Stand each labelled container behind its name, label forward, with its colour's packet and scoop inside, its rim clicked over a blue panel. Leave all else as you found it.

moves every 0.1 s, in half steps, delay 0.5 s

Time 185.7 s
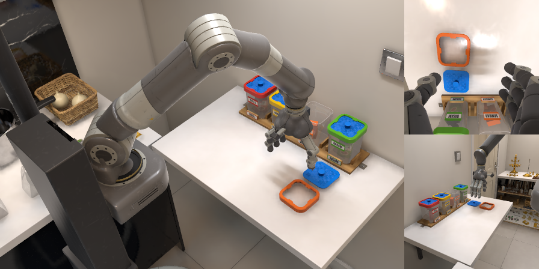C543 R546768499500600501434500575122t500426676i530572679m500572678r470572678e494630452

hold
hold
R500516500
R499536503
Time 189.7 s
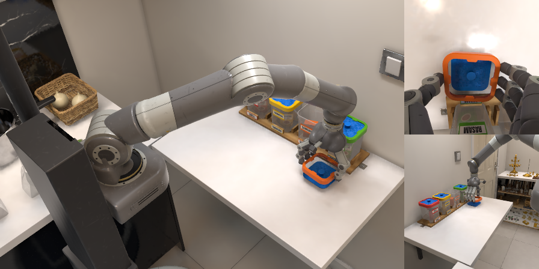C543 R572786509490599500433493574104t500434676i530561678m500561678r470561678e511661464

R500528500e508522500
R500518500
R491510499
R482504502
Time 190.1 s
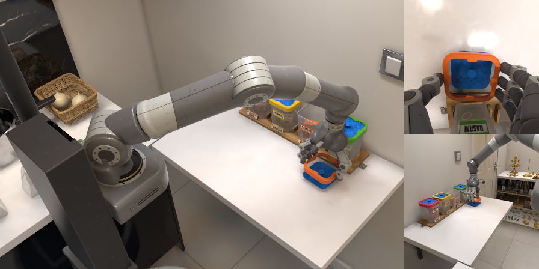C543 R572786509491600501434493574104t500434676i530561678m500561678r470561678e511661464

R486504502501500496500
R492510500499500490500
R497512499498500488500
R498510501500500487500
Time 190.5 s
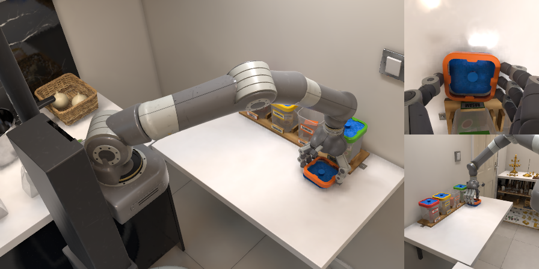C543 R572791509491600500434494575104t500434676i530561678m500561678r470561678e512664463

hold
hold
hold
hold
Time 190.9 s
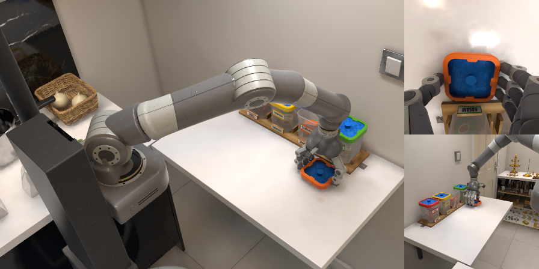C543 R569793509495600500434497575104t500434676i530561678m500561678r470561678e512662463

Rt500509500i500496500m500496500r500494500
Rt500503500i500499500m500499500r500498500
Rt500499500i500501500m500501500r500501500
Rt500498500i500502500m500502500r500502500
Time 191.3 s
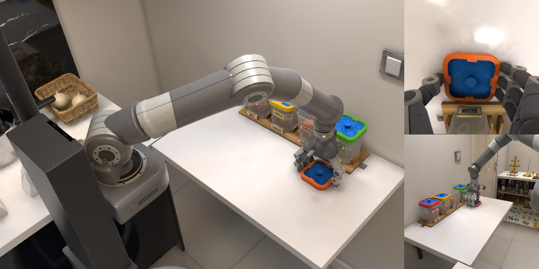C543 R569795509501600500434500575104t500434676i530561678m500561678r470561678e511660464

Rt500497500i500504500m500504500r500503500
Rt500496500i500505500m500505500r500504500
Rt500494500i500506500m500507500r500507500
Rt500496500m500505500r500506500
Rt500498500i500503500
hold
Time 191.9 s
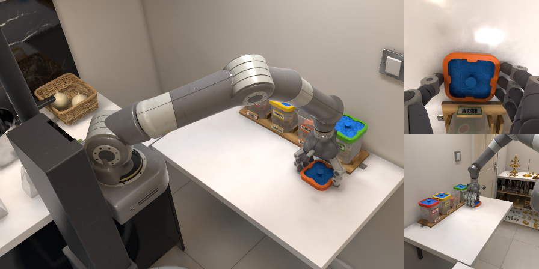C543 R569795509501600500434500575108t500432676i530564678m500564678r470563678e511660464

hold
hold
hold
hold
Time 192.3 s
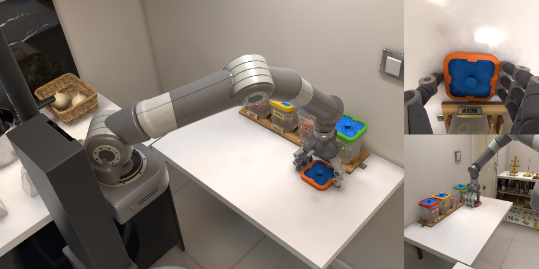C543 R569795509501600500434500575119t500427676i530570678m500570678r470570678e511660464

R500466500t500511500i500492500m500491500r500491500
R500434500t500514500i500488500m500488500r500488500
R501436497i500488500m500488500r500488500
R499458498499502503500i500488500m500488500r500488500
R502480499t500504500i500488500m500488500r500488500
Rt500504500i500488500m500488500r500488500
Rt500507500i500488500m500488500r500488500
Rt500509500i500488500m500488500r500488500
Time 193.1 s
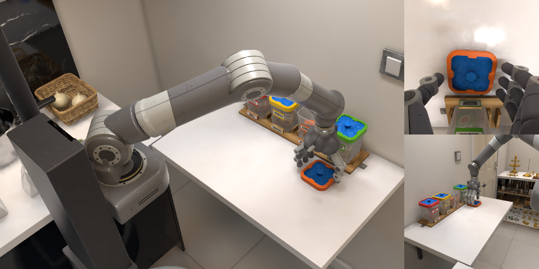C543 R569787509501600500434500575104t500435676i530563678m500563678r470562678e509655463

Rt500510500i500488500m500488500r500488500
Rt500512500i500488500m500488500r500488500
Rt500512500i500489500m500489500r500489500
Rt500512500i500495500m500495500r500495500
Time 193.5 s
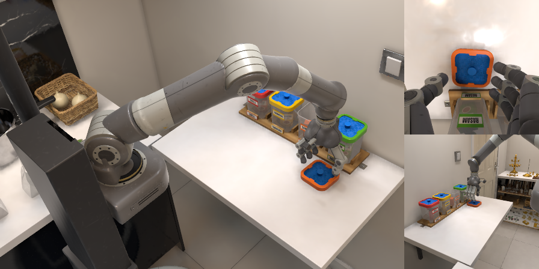C543 R570782509500600500435500576081t500442676i530547678m500547678r470546678e507651462

Rt500512500i500496500m500496500r500496500
Rt500512500
Rt500507498i500494499m500494499r500495499
Rt500502500i500499500m500499500r500499500
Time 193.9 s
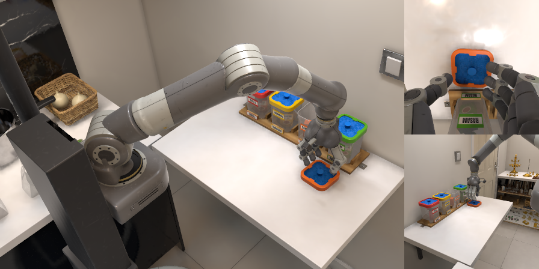C543 R570782509500600500435500576055t500454676i530532678m500532678r470532678e508652462

R498510501t500507498i500497499m500497499r500497499
R499532503t500517495i500492498m500493498r500492498
R499544503t500501500i500501500m500501500r500501500
R500542500t500497502i500504501m500504501r500504501
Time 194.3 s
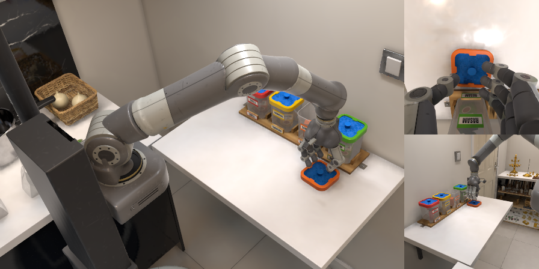C543 R570782509500600500435500576036t500467676i530527678m500527678r470527678e508652462

R500532500
R500522500
R500512500
hold
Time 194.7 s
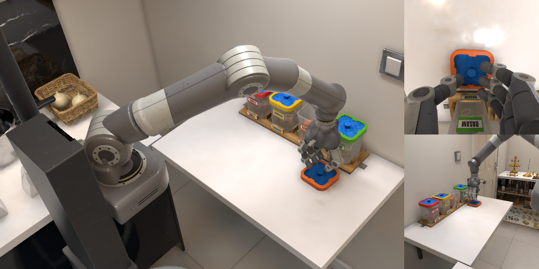C543 R569786509500600500435500576020t500478673i530521677m500521677r470521677e509655463

Rt500499500
hold
Rt500498500
Rt500504500i500495500m500493500r500493500
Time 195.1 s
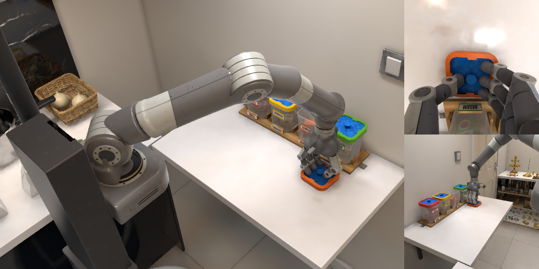C543 R569792509500600500435500576030t500472676i530526678m500526678r470526678e510658464

Rt500505500m500490500r500490500
Rt500504500i500495500m500495500r500496500
Rt500504500i500495500m500495500r500495500
Rt500504500i500495500m500501500
Rt500504500
Rt500501500i500500499m500498500r500500499
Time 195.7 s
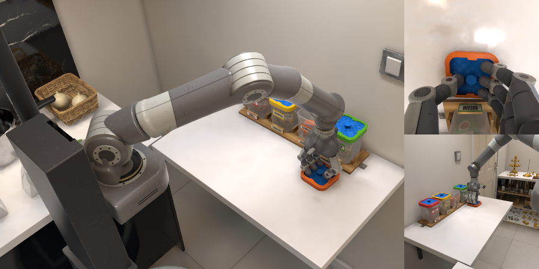C543 R569793509500600500435500576024t500474676i530523678m500521678r470521678e510659464

Rt500503498i500500499m500495498r500499499
Rt500506497i500498499m500493498r500498499
hold
Rt500507498
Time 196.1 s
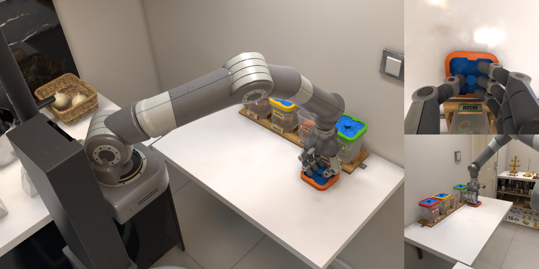C543 R569793509500600500435500576020t500477676i530518678m500520678r470517678e510658464

Rt500506498
Rr500499500
Ri500499500
hold
R498494501
R498474501
R500452500
R500436500
R501430502
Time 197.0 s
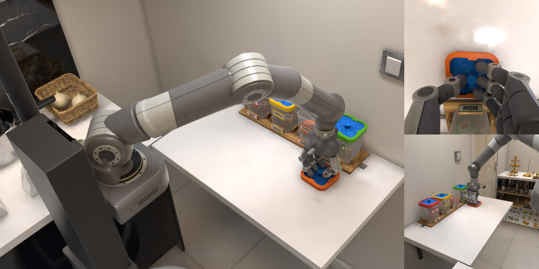C543 R569793509500600500435500576018t500478675i530515677m500520678r470514677e510659464

R501428504
R499430504
R500430506e482466489
R501428510
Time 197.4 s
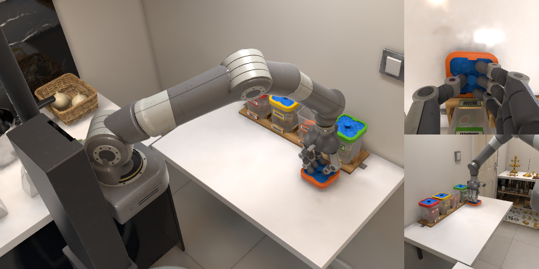C543 R569785509500600500435500576018t500479675i530515677m500520678r470514677e508652463

R502430514
R500430521500498500500
R499430530
R501434544
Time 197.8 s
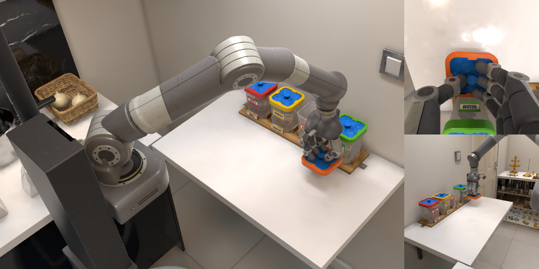C543 R569772510500600500434500576018t500479675i530515677m500520678r470514677e504645462

R504446568500498500500m500493498r500499500
R503472589500496500500
R503504597500496500500
R504528599500496500500
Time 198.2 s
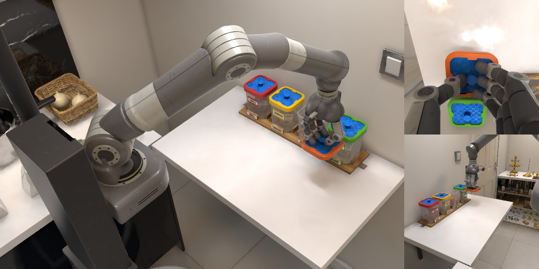C543 R570756513500600500434500575018t500479675i530515677m500520678r470514677e500638462

R506538599500496500500
R503538589500496500500
R502530573
R502518547
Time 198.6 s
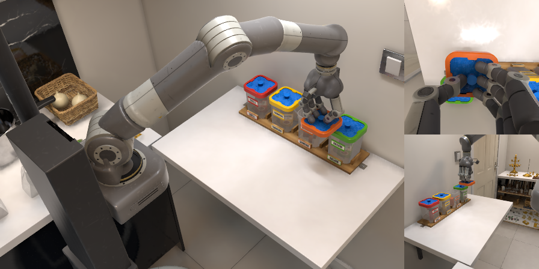C543 R570744530500600500432500574018t500479675i530515677m500520678r470513677e500640474

R500508521
hold
hold
hold
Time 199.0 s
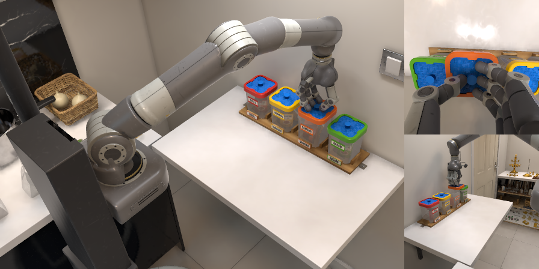C543 R571752551499600500430500572018t500479675i530515677m500520678r470513677e503653489

hold
R501512497
R501524497
R501524497
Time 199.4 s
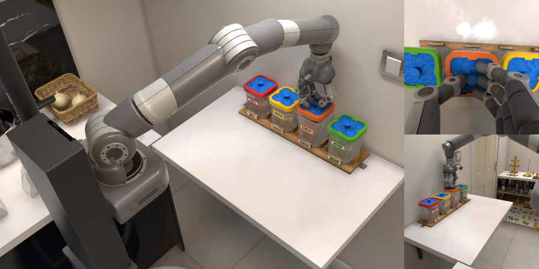C543 R571754555500600500430500572018t500479675i530515677m500520678r470513677e503655491

R500516500
R500512500
R500512500
R500508500
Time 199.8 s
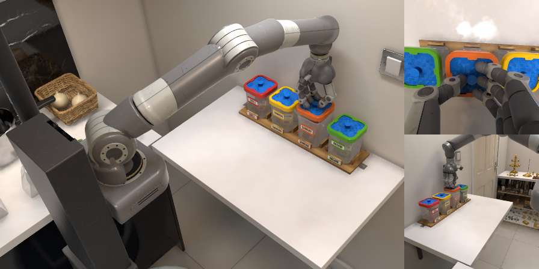C543 R571756555500600500430500572018t500479675i530515677m500520678r470513677e503656491

hold
hold
Rt500503499m500496499
Rt500499500m500499500
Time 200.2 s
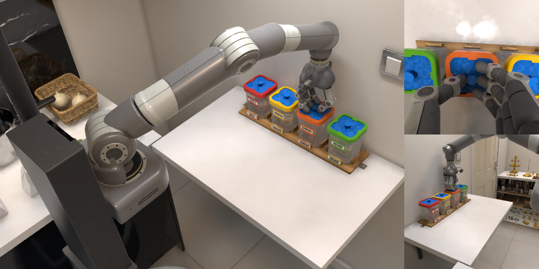C543 R572760555500600500430500572018t500479675i530515677m500520678r470513677e504657491

Rt500498500i500502500m500502500r500502500
Rt500497500i500503500m500503500r500503500
Rt500496500i500505500m500504500r500505500
Rt500495500i500508500m500506500r500510500
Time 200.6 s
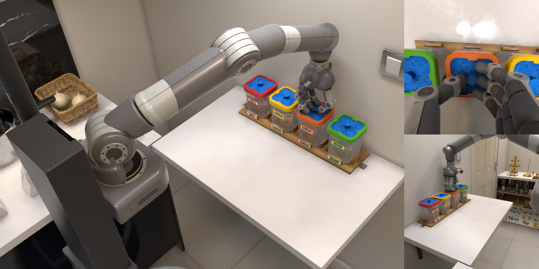C543 R572760555500600500430500572018t500479675i530515677m500520678r470513677e504657491

Ri500508501m500506500r500509501
Rm500505500r500507501
R500494500t500499501i500503501r500504501
R500480500m500502501
R500476500i500501500m500499500
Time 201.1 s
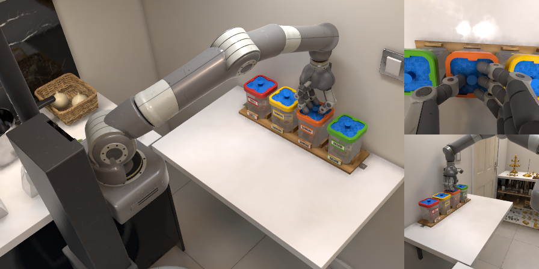C543 R572760555500600500430500572026t500474675i530520677m500524678r470519677e504657491

Ri500501500
R500498500m500498500
hold
hold
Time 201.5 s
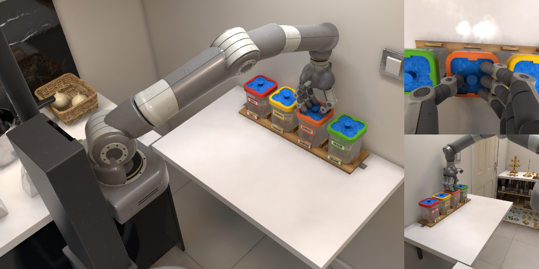C543 R572759555500600500430500572034t500472676i530525678m500529678r470526678e504656491

R498498501t500491500i500509500m500508500r500509500
R498498501t500483500i500517500m500516500r500517500
Rt500479500i500521500m500521500r500521500
R500502500
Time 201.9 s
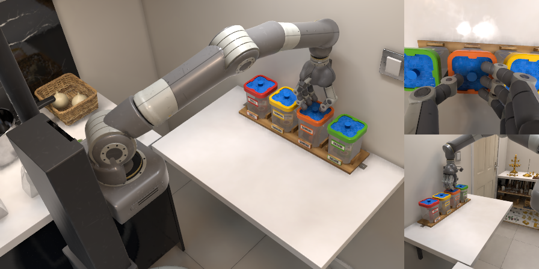C543 R572757555500600500430500572032t500472676i530526678m500527678r470526678e503656491

R500504500
R500506500
R500508500m500501500
R500510500
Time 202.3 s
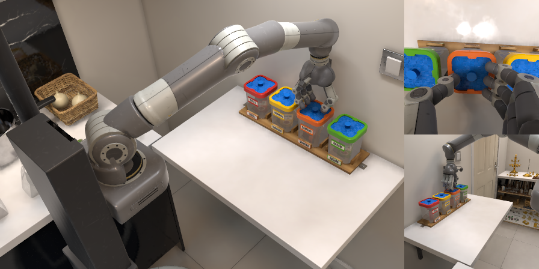C543 R571757555500600500430500572059t500458676i530541678m500541678r470541678e503655491

R500514500t500499500
R500518500
R499524498e507514496
R499532498t500499500
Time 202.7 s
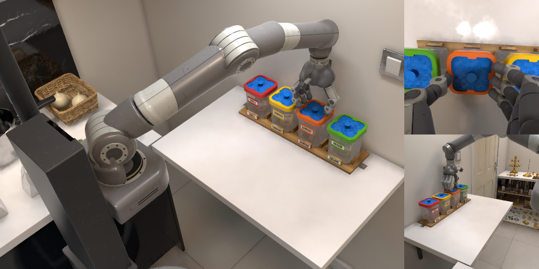C543 R571758555500600500430500572076t500450676i530549678m500549678r470548678e504656491

R500542500
R500550500t500499500i500501501
R500550500r500502501
R499548498
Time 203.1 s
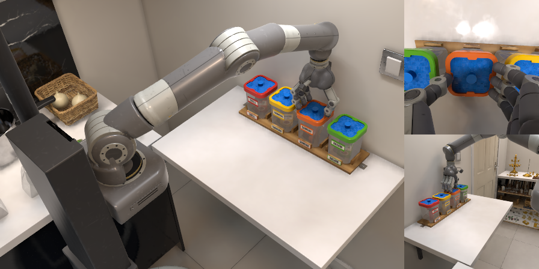C543 R571760555500600501430500572076t500450676i530549678m500549678r470548678e504657491

R499532498i500501502
R499514498
R498496501t500499501i500501502m500500501r500502501
R498482501m500500501r500502501
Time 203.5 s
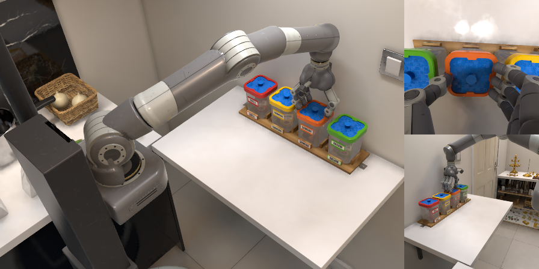C543 R571760555499600502430498572076t500449675i530548677m500549677r470548677e505659490

R498480501
Ri500500499r500499500
Ri500499499
Rm500500499
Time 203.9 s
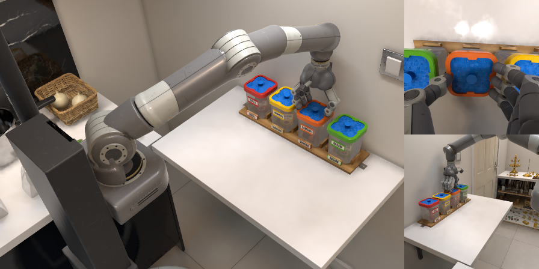C543 R571759555499600501430498572077t500449676i530549679m500549678r470549678e504658490

R497498499t500496500i500505500m500505500r500504500
R487490485501500497500t500487500i500514500m500513500r500513500
R472482471t500479500i500521500m500521500r500521500
R454474454503500497500t500475499i500524499m500524499r500525499
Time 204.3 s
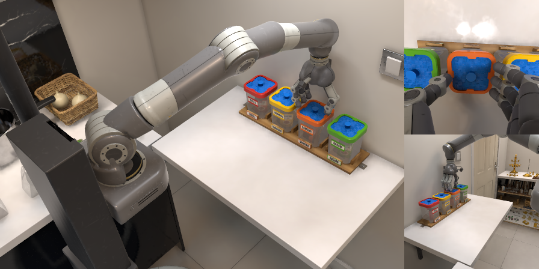C543 R571757555500600500430500572078t500448676i530549679m500549679r470550679e504656490

R440470441507500496500t500481499i500519499m500519499r500519499
R430468432506502494500t500486499e458408419
R426464425506500494500
R425464427508500493500
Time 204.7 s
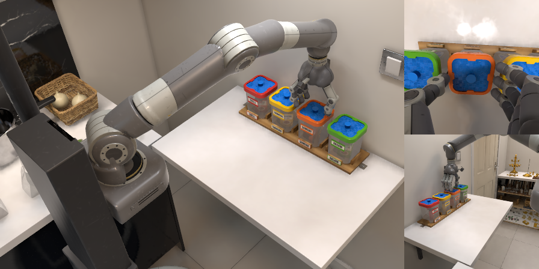C543 R568755552501600501430500572101t500438677i530562679m500561679r470562679e502650486

R428464432508500493500t500499500
R443468446507500496500
R463474463505500496500
R481486481
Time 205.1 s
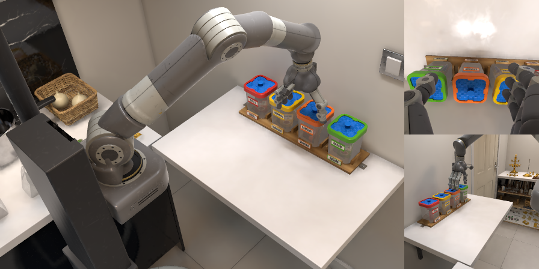C543 R556749540506600505431501572137t500419676i530580678m500580678r470580678e496634474

hold
R500502500501500502500
hold
hold
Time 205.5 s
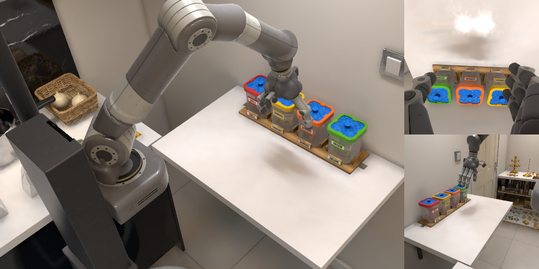C543 R541740526513598512431500572140t500417676i530580678m500580678r470580678e478615459

hold
hold
hold
hold
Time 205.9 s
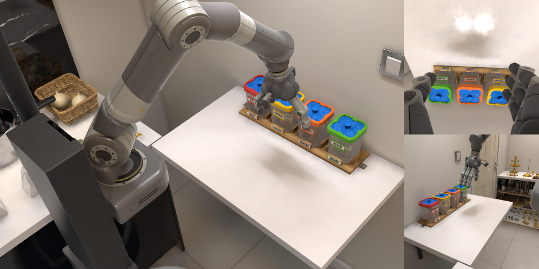C543 R541740525512598512431500572140t500417676i530580678m500580678r470580678e477614458

hold
hold
hold
hold
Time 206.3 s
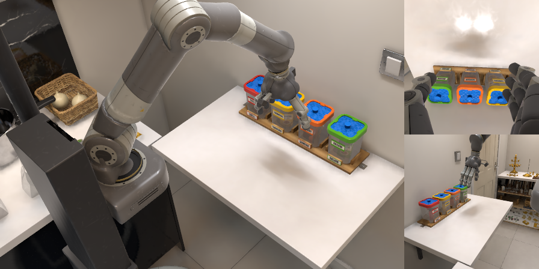C543 R541740525512598512431500572140t500417676i530580678m500580678r470580678e477614458

hold
hold
hold
hold
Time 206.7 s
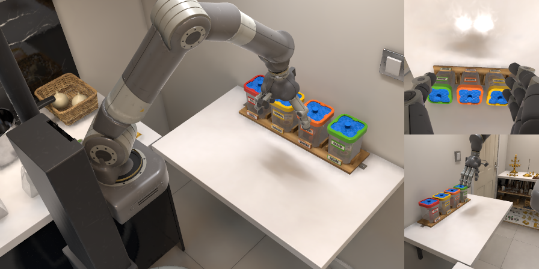C543 R541740525512598512431500572140t500417676i530580678m500580678r470580678e477614458

done
